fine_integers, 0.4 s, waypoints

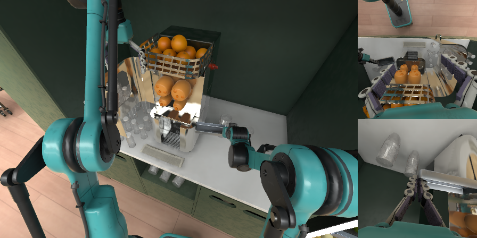R 655 -155 315, 68 0 -73, 0 100 0, 2. L 543 289 708, 0 0 -100, 0 100 0, 116. Camera 54 14 1013, 68 12 -73, 17 -99 0
65535,-15479,31491,42,23919,19,218,54308,28873,70816,-3,-31399,29,11600

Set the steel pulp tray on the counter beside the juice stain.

65156,-29194,22536,-1829,23827,744,98,54349,28825,70811,-1,-31407,6,11600
